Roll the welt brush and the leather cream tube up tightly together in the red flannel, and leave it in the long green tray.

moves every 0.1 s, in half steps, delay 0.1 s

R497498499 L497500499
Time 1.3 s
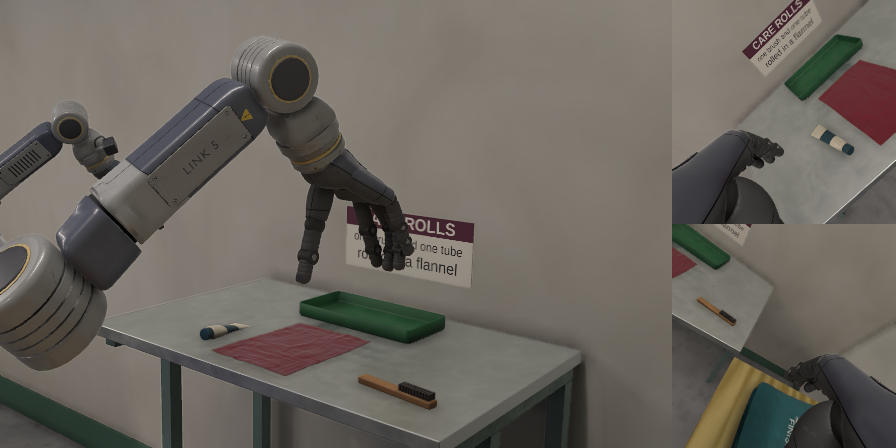C510 R500550461500600500574500567096t515488623i521606624m504606625r487607622l472604602e431548413 L398571632500600500426500433096t515512623i521394624m504394625r487393622l472396602e316567617

hold
Li501500500r500511501l500502501
Li502500500m501500500r500542494l502524507
Lm502500500r502564467l506554496
Li502500500r503553448l507562468
Lr502525453l504539454
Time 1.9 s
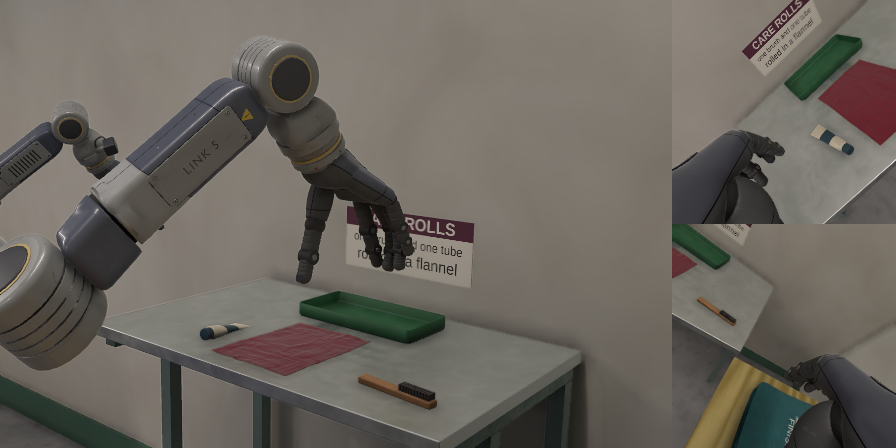C510 R500550461499600500574500567096t515488623i521606624m504606625r487607622l472604602e431548413 L398571632500600500426500433096t515512623i523395624m505394625r488435615l474421609e316567617

Lr501504475l502513465
Ll501500485
Lr500499497l501500497
Lr500500498l501500498
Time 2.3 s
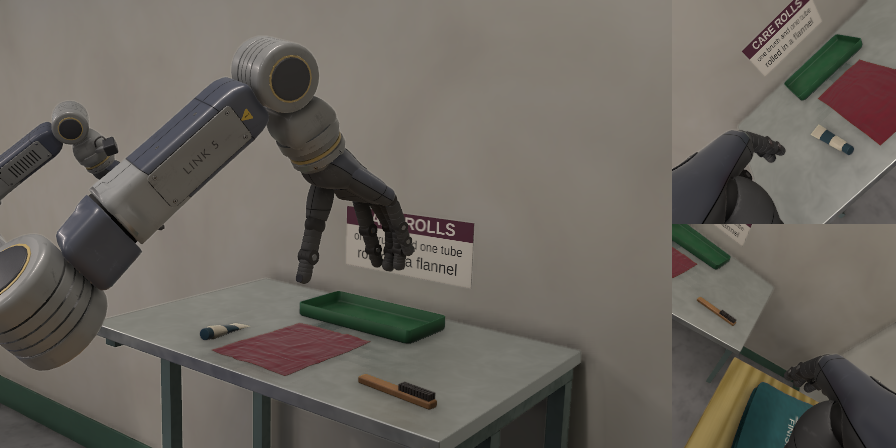C510 R500550461500600500574500567096t515488623i521606624m504606625r487607622l472604602e431548413 L398571632500600500426500433096t515512623i524395624m506394625r490460568l479461564e316567617

Ri501500500r500489501l500498501 Ll500500498
Ri502500500m501500500r500458494l502476507
Rm502500500r502436467l506446496 Ll500500498
Rm502500500r503448447l507438468
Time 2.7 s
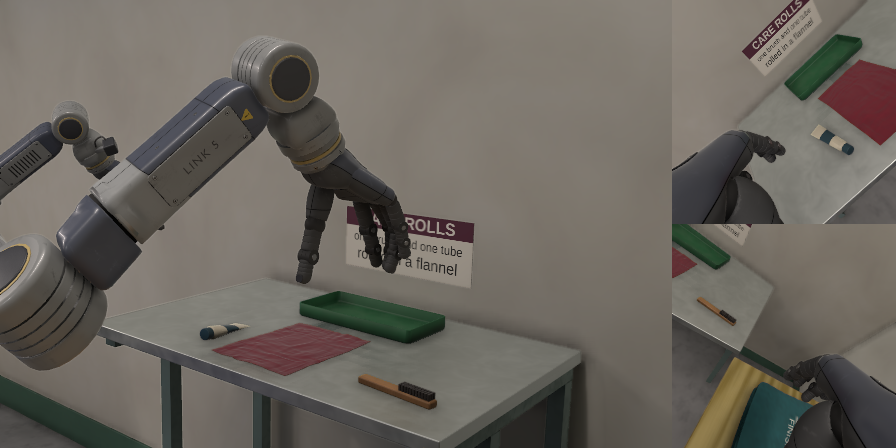C510 R500550461500600500574500567096t515488623i522605624m504606625r487579621l473591608e431548413 L398571632500600500426500433096t515512623i524395624m506394625r490460566l479461562e316567617

Ri501500500r502476454l504461454
Rr501496475l502487462 Ll500500499
Rr500500493l500501484
Rl501500495
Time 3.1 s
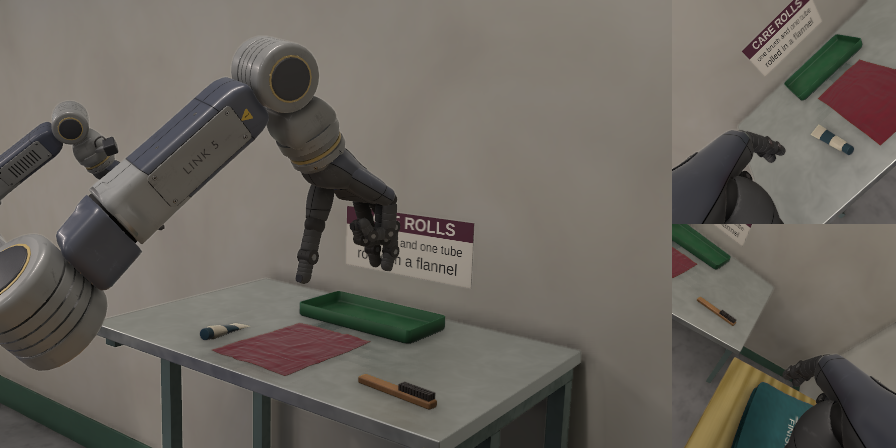C510 R500550461500600500574500567096t515488623i524605624m506606625r490540569l478539563e431548413 L398571632500600500426500433096t515512623i524395624m506394625r490460566l479461560e316567617

Rr500500498 B502499501
Rl500500498 B508498502
B517496504
Rl500500499 B526494506
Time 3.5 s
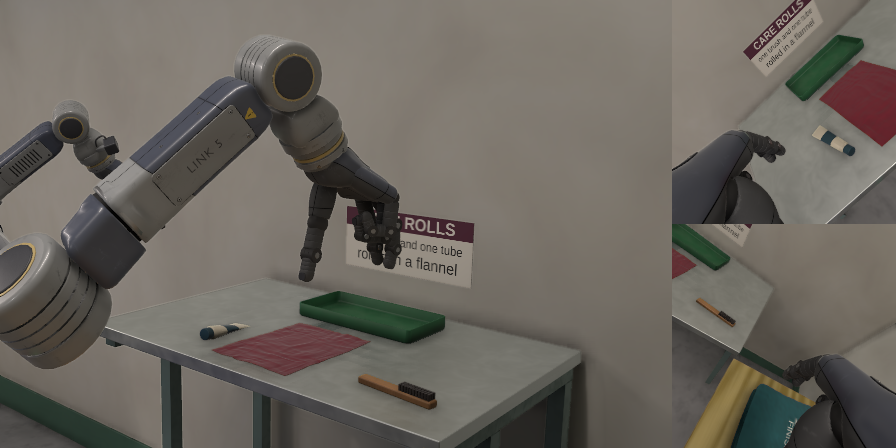C510 R501549463500600500574500567096t515488623i524605624m506606625r490540566l479539560e433548414 L399570633500600500426500432096t515512623i524395624m506394625r490460566l478461560e317567618

L504502505 B533491508
B540490510
B545489511
B549488512
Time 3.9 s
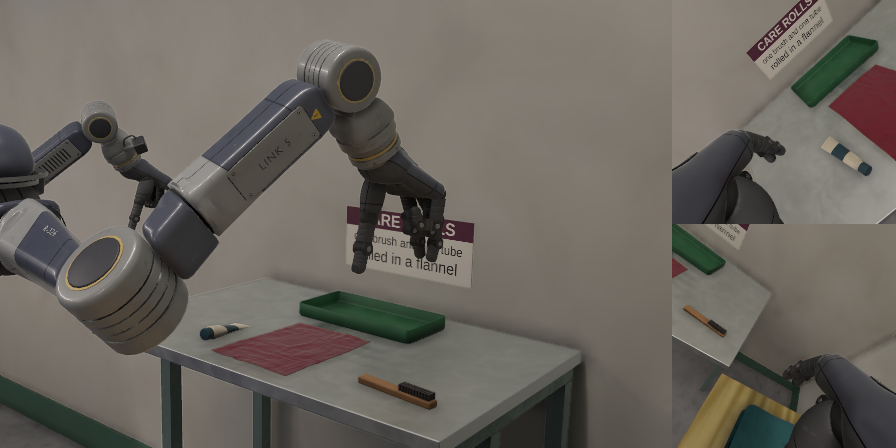C510 R517550476500600500572500569096t515488623i524605624m506606625r490540566l478539560e448548424 L410571643500600500428500430096t515512623i524395624m506394625r490460566l478461560e327567625

B553486513
R496498500 B555486514
B556486514
B556487514
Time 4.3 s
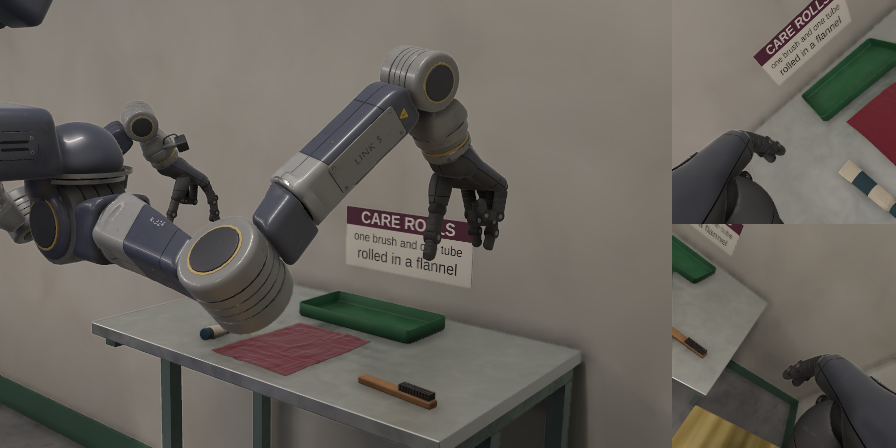C510 R539550495499600500569500572096t515488623i524605624m506606625r490540566l478539560e471548440 L426571658500600500431500428096t515512623i524395624m506394625r490460566l478461560e343567636

B554487513
B551487512
R495496498 B547488511
B541490510
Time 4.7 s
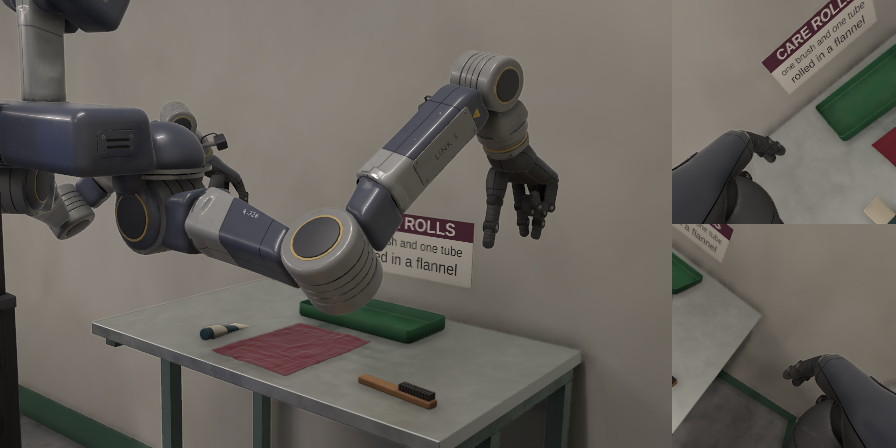C510 R561550516499600500566500575096t515488623i524605624m506606625r490540566l478539560e495548458 L441571674500600500434500425096t515512623i524395624m506394625r490460566l478461560e359567648

B535491509
B528492507
B520495505
B512497503
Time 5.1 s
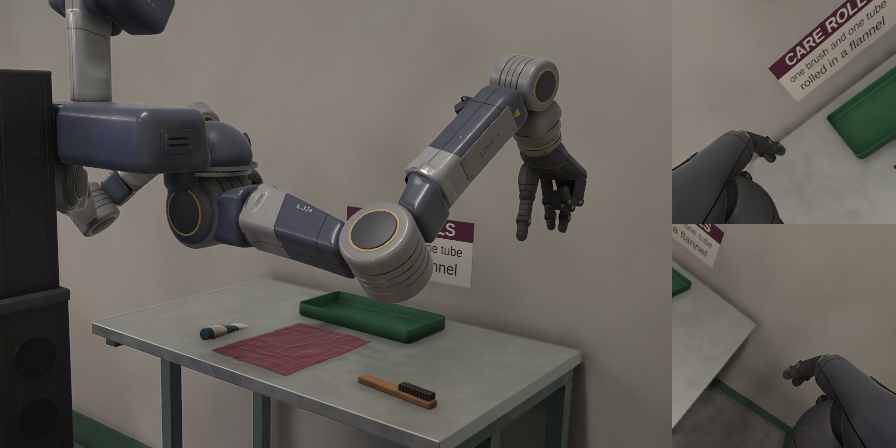C510 R574550529499600500564501576096t515488623i524605624m506606625r490540566l478539560e511548470 L450571684500600500436500423096t515512623i524395624m506394625r490460566l478461560e369567657

hold
hold
hold
hold
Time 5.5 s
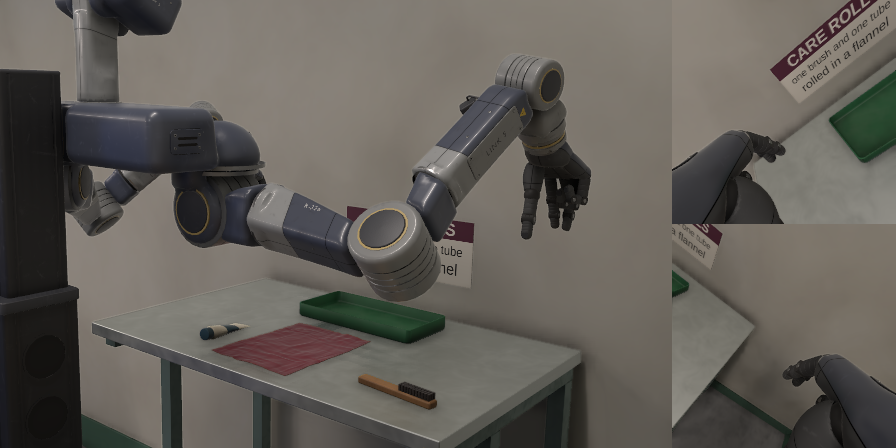C510 R575550530500600500564500577096t515488623i524605624m506606625r490540566l478539560e514548472 L450570684500600500436500423096t515512623i524395624m506394625r490460566l478461560e371567659

hold
hold
hold
hold
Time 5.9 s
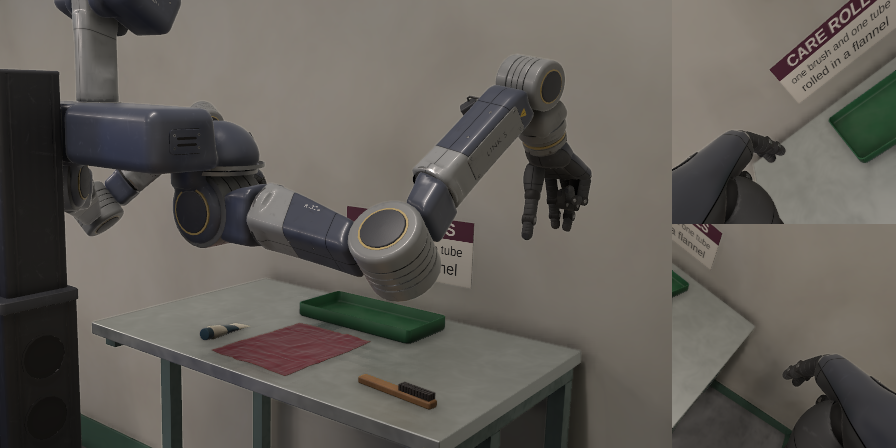C510 R575550531499600500564500577096t515488623i524605624m506606625r490540566l478539560e514548473 L451571685500600500436500423096t515512623i524395624m506394625r490460566l478461560e371567659

R496498500t500501500i500499500m500499500 Lt500499500i500501500m500501500
R489506505t500509501i500488501m500491500 L496502495500504500500t500491501i500512501m500509500
R481518513t500512501i500485501m500488500 L496508491500510500500t500489501i500515501m500512500
R468532521500502500500t500515501i500487500m500488500 L495514483500518500500t500485501i500513500m500512500
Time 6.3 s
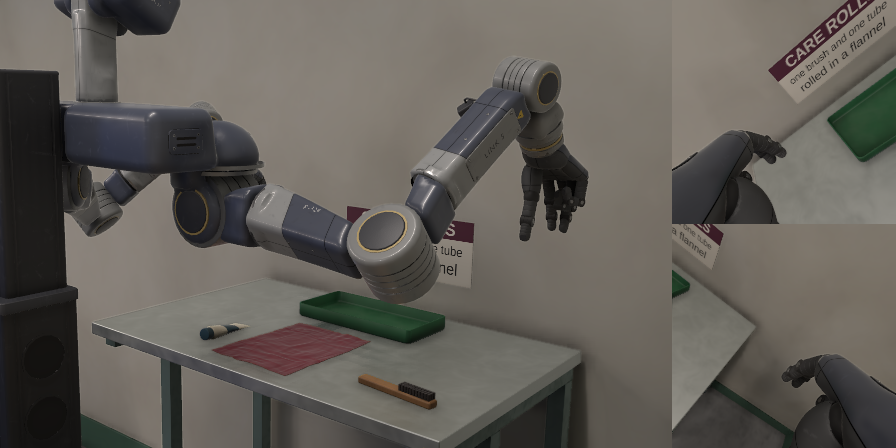C510 R574551531500600500564500577092t515493624i524598625m506601625r490540566l478539560e514549473 L450571684500600500434500424092t515507624i524402625m506399625r490460566l478461560e371567659

R455544531t500512500i500489500m500488500 L491518475500524500500t500488500i500510500m500512500
R444554538500502500500t500511500i500489500m500488500 L490522472500528500500t500495500i500505500m500505500
R439562545500504500500i500494500m500488500e482548493 L488526468499534498500t500495500i500503500m500505500
R435566546t500506500i500496500m500495500e480546494 L489528465499536498500t500496500i500501500m500501500
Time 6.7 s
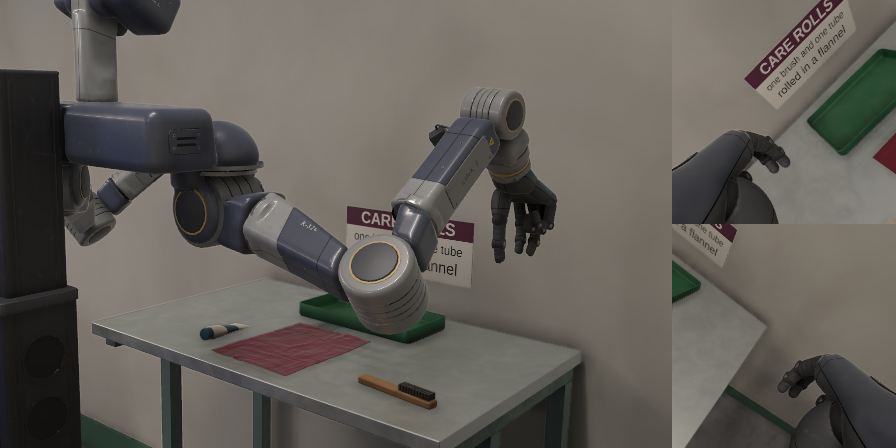C510 R564562539500600500565500576061t515508624i524583625m506586625r490540566l478539560e511558471 L449576679499600500421500439067t515495624i524414625m506411625r490460566l478461560e368572657

R435566546500502500500t500501500i500499500m501500500e482548499 L489528465500534500500t500488500i500504500m500504500r500499499l501499498
R435566546500504500500t500509500i500495500m500497500r500501499l501500499e485548505 L489528465500534500500t500497500i500502500m500502500r500499500l501500500
R435566546t500502500i500499500m500498500r500501500l501500500e484546507 L489528465500536500500t500501500i500499500m500502500
R435566546500502500500t500508499i500496499m500495499r500500499l500500499e485546511 L489528465500536500500t500505500i500498500r500500501l500500501
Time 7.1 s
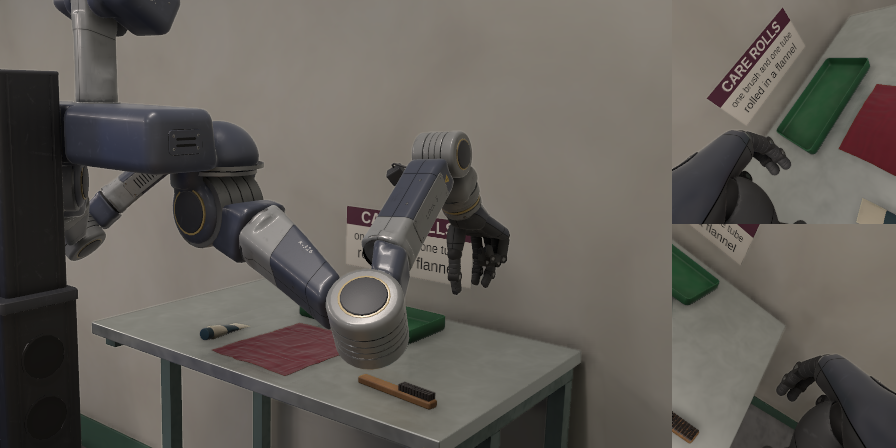C510 R550578549500600500568500574051t515514624i524579625m506582625r490540566l479539559e507568471 L447583671500600500407500463057t515487624i524417625m506414625r490460566l479461559e363579653

R435566546502504499500t500498500i500502500m500499500r500500501l500500501e484548514 L489528465499536498500
R435566546e487544519 L489528465499534498500
R439566545500502500500m500501500e487542521 L489528465500534500500
R445570539500502500500m500501500e483544521 L489528465498536501500
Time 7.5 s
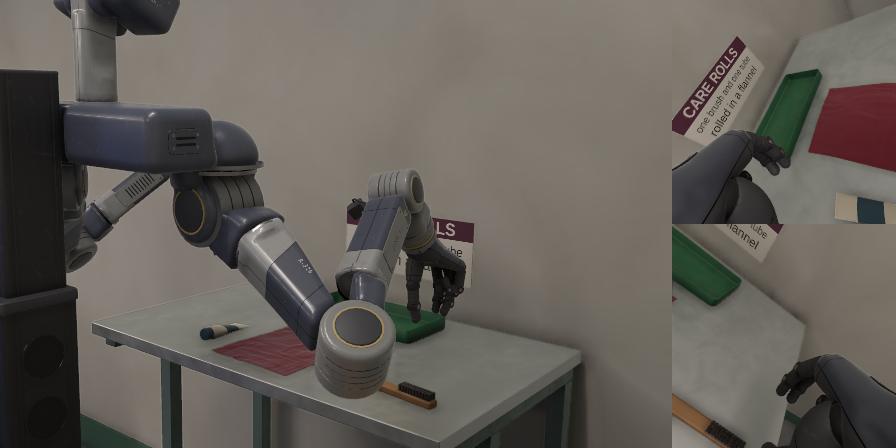C510 R536593560500600500569500572050t515514624i524580625m506580625r490540566l479539560e503579474 L445589663501600500401501489062t515491624i524415625m506414625r490460566l479461560e360584648

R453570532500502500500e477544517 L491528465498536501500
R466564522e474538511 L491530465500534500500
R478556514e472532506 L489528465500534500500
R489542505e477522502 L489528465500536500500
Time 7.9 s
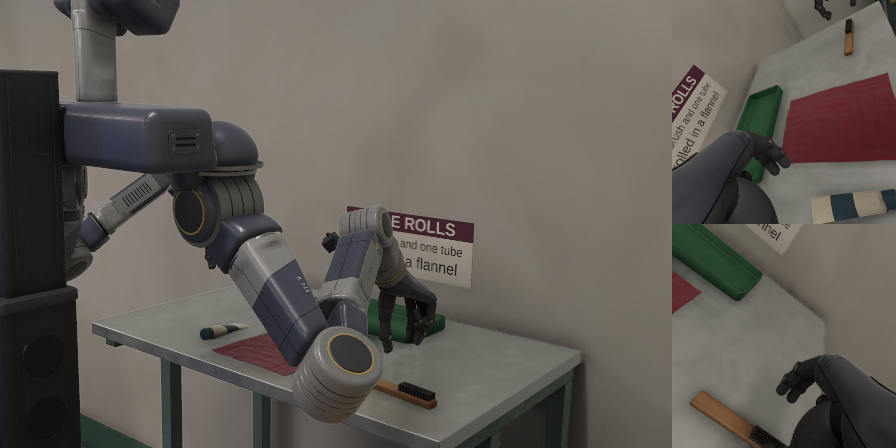C510 R527608567500600500570500571052t515514624i524581625m506580625r490540566l479539560e498588477 L443596656500600500401500517062t515492624i524415625m506414625r490460566l479461560e359589645

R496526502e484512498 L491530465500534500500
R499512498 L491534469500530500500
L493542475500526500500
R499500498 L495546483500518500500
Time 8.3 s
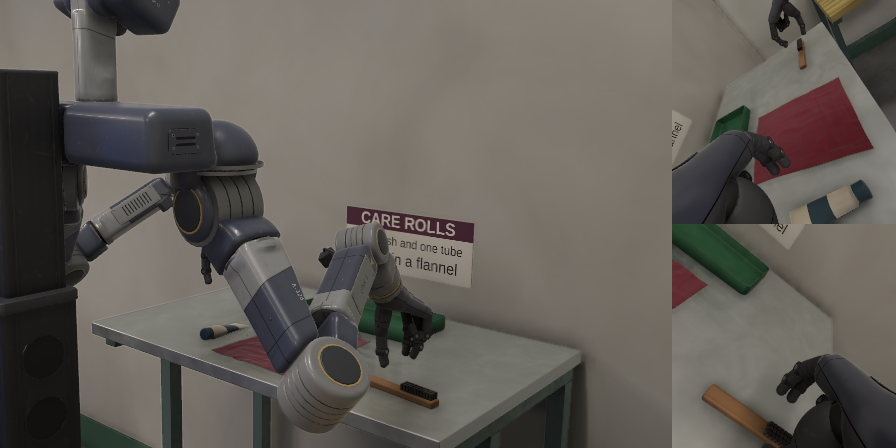C510 R526613567500600500570500571052t515514624i524581625m506580625r490540566l479539560e494591477 L441603649500600500409500541062t515492624i524415625m506414625r490460566l479461560e358592642

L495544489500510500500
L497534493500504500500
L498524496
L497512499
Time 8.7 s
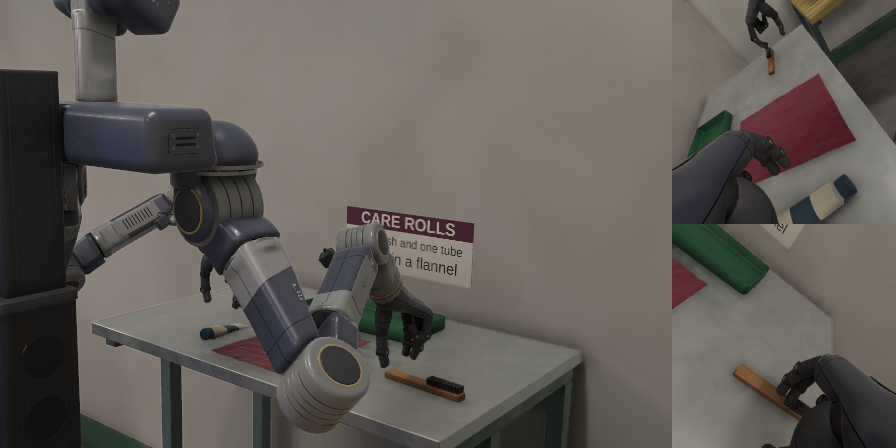C510 R526613567500600500570500571052t515514624i524581625m506580625r490540566l479539560e494591477 L441612647500600500412500547062t515492624i524415625m506414625r490460566l479461560e357597637

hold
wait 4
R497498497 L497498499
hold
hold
